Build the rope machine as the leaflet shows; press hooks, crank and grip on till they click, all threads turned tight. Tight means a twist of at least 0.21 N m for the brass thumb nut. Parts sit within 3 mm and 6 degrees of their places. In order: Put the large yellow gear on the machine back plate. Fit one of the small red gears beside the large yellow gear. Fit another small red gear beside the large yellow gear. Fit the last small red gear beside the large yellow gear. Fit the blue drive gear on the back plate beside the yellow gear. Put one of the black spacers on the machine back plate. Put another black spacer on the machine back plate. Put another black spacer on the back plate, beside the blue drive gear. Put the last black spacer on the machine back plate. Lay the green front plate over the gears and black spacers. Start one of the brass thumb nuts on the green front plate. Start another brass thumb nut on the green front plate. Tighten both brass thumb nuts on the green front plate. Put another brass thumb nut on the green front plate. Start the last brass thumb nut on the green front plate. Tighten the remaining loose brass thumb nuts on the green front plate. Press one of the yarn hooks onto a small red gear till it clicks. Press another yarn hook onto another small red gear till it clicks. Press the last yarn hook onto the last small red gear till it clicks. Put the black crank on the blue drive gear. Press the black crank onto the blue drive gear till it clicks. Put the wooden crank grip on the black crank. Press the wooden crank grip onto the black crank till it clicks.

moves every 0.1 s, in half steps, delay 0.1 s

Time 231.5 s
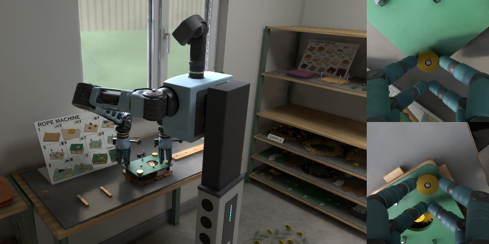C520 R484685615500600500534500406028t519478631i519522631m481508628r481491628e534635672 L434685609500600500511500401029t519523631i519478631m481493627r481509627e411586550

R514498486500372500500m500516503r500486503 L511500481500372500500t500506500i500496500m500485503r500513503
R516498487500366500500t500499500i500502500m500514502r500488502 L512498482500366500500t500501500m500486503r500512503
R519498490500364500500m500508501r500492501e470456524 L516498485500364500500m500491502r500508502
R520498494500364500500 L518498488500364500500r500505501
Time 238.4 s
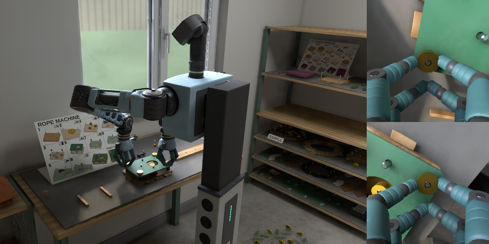C520 R487685612501600499592499461021t518482630i519519631m481505626r481496626e529629676 L435685606500600500577500437021t520519630i519481631m481495626r481505626e410587548

R497498502501550502500 L496498505500548500500
R497498502501540502500 L498498504500540500500
R498498501500530500500 L499498503502530499500
R503500498500490500500 L503498498500490500500
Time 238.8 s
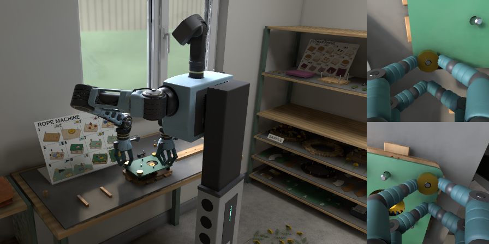C520 R486685613500600499579500439021t517481630i519519631m481505626r481496626e530631675 L435685607500600500560500420021t520519630i519481630m481495626r481505626e411587548

hold
Rt502526488i499460475r500524483
hold
Rt501526488i499460475
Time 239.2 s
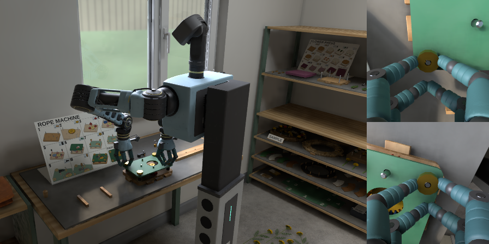C520 R486685613500600499584500446021t518482630i519519631m481505626r481496626e530630675 L435685606500600499566500425021t520519630i519481630m481495626r481505626e410587548

R502498499500504500500i499460475 L502498499500506500500
R500498500500512500500i499460475 L500498500500520500500
R500498500500518500500i499460475 L499498503500534500500
R498498501500522500500i499460475 L498498504500542500500
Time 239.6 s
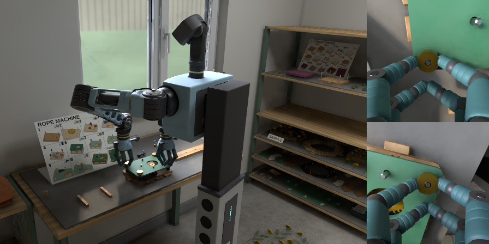C520 R486685613500600499581499442021t518481630i519519631m481505626r481496626e530631675 L434685607500600499559499419021t520519630i519481631m481495626r481505626e411587548

R500500500501520502500i499460475 L499498503500536500500
R500500500501514502500i499460475 L501498502500524500500
Ri499460475
Ri499460475
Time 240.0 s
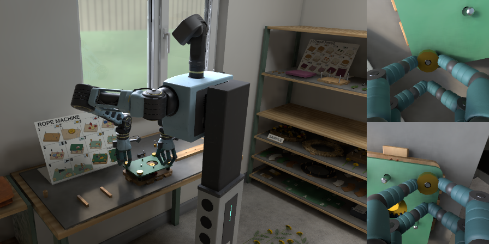C520 R485685613500600499577500436021t518481630i519519631m481505626r481496626e531631675 L434685607500600499546499411021t521519630i519481631m481495626r481505626e411587549

R502498499500504500500i498460475
Ri498460475
Ri498460475
Rt501515494i499476489m500486492r500514492 Lt499485495i500524490m500514493r500487493
Rt500501499i500498499m500499499r500501499 Lt500499499i500502499m500501499r500499499
R502496499t500498500i500502500m500502500r500498500 L502496499t500502500i500498500m500498500r500502500
Rt500496500i500504500m500504500r500496500 Lt500504500i500496500m500496500r500504500
R502490499t500491500i500508500m500513502r500486502 L502490499t499509500i500492500m500487502r500514502
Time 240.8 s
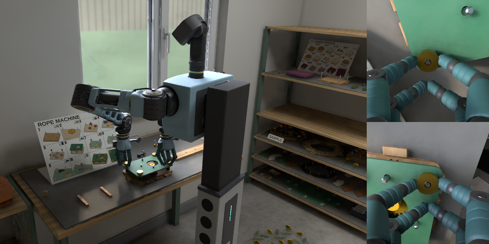C520 R485685613500600499576500435026t518479630i519521631m481508627r481493627e531631675 L434685607500600499545499411026t521521630i519478631m481493627r481507626e411587549

R502476499t501489500i500510499m500516503r500483503 L502478499t499511500i500491499m500484503r500517503
R501456502t501494501i500506500m500516504r500483504 L502462499t498505501i500494500m500484504r500516504
R501430504t501499501m500511503r500488503 L501442497501498502500i500498500m500489503r500511503
R494422520500502500500m500507501 L493438486500490500500m500493502r500507502
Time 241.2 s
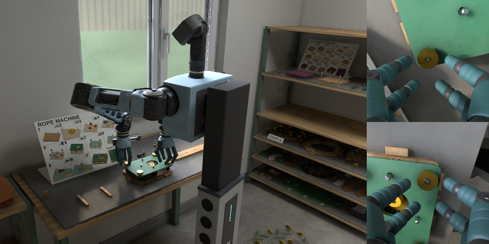C520 R485680613500600499575500434043t518470631i519529631m481523630r481477630e530630676 L434681607500600499545499411043t520530631i519471631m481477630r481523630e410583547

R486434548500504500500r500496500 L480452463500476500500m500496501
R476458583502508499500m500503500 L463472436500458500500m500497500r500503500e493478428
R465480614502510499500r500498500 L445488409500438500500r500502500e494492393
R459492635500512500500 L436496391500424500500e501510367
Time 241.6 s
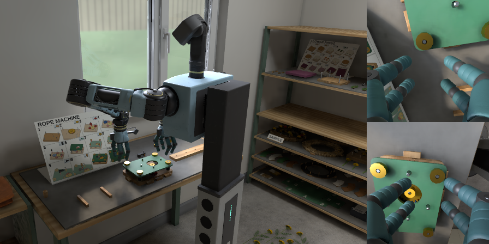C520 R482669623500600499573500432042t519471631i519529631m481528631r481472631e533623682 L429673600500600500560500420042t519529631i519471631m481472631r481528631e409579534

R456498644500514500500 L434500385502420499500e514526357
R455498647501514502500 L442502397500430500500e522534373
R456498648503514501500 L457502423500446500500
R456502651503514501500 L473500451498466501500
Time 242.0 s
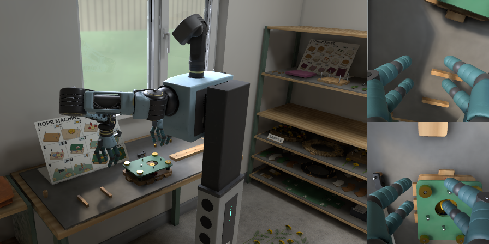C520 R475669648500600499568499426042t519471631i519529631m481529631r481471631e542616688 L418673582500600501589500454041t519529631i519471631m481471631r481529631e412584511

R456512651503514501500
R456534648501514502500 L497500492498494501500
R458560643501514502500
R463574622503512501500
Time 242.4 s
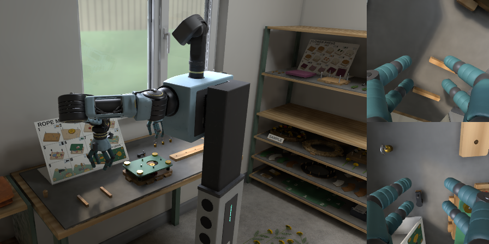C520 R467672675500600498561499421042t519471631i519529631m481529631r481471631e542614689 L415673577500600501593500464041t519529631i519471631m481471631r481529631e413585508

R474568591504508502500 L502498499
R484548556504506502500
R494526528
hold
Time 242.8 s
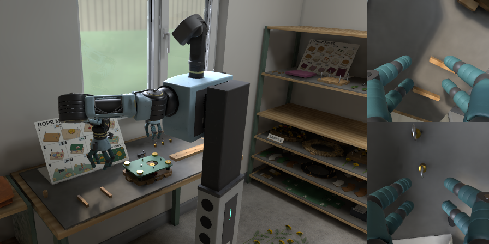C520 R462683691500600499557499418042t519471631i519529631m481529631r481471631e538616687 L415673577500600501593500464041t519529631i519471631m481471631r481529631e413584508

hold
hold
R501516497t500505500i500495500m500496500r500505500
R501530497t500504500i500497500m500498500r500503500
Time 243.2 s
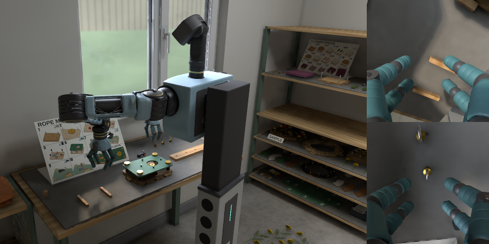C520 R462684692500600500557500418042t519471631i519529631m481529631r481471631e538616687 L415673577500600501593500464041t519529631i519471631m481471631r481529631e413584508

R501544497t500508498i500488497m500488498r500512497
R501546497t500505500i500496500m500496500r500504500
R501540497t500505500i500496500m500496500r500504500
R502528499t500503501i500498501m500498501r500502501
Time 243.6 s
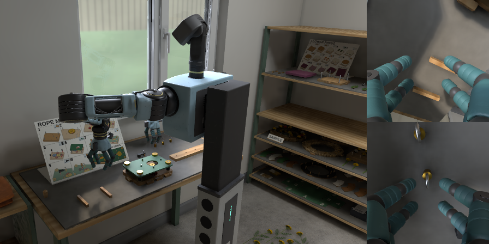C520 R462691691500600500557500418026t519479631i519521630m481521630r481479630e536619685 L415673577500600501593500464041t519529631i519471631m481471631r481529631e413584508

R502514499t500503500i500497501m500497501r500503501
R502506499t500504499i500494499m500495499r500505499
Rt500514494i500480492m500480492r500520492
Rt500505499i500493498m500493498r500507498
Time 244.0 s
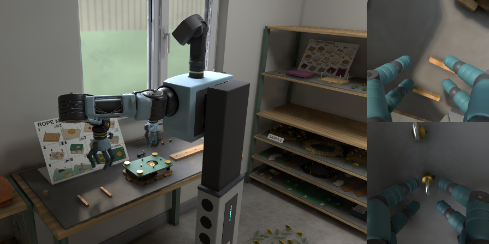C520 R462694691500600500557500418018t519483630i519518631m481518630r481483630e536619685 L415673577500600501593500464041t519529631i519471631m481471631r481529631e413584508

Rt500497502i500503502m500503502r500497502
Rt500493503i500508504m500503504r500497504
hold
R503500501m500497501r500503501
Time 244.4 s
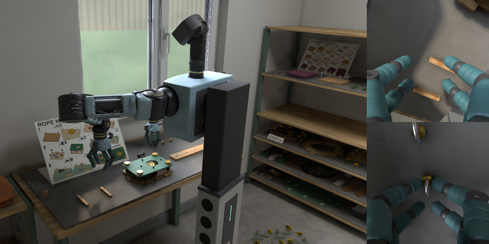C520 R462694691500600500557500418015t519484631i519515631m481514631r481487631e536619685 L415673577500600501593500464041t519529631i519471631m481471631r481529631e413584508

Rm500496500r500504500
R503498501m500495500r500505500
R502498499m500495500r500505500
Rm500495500r500505500
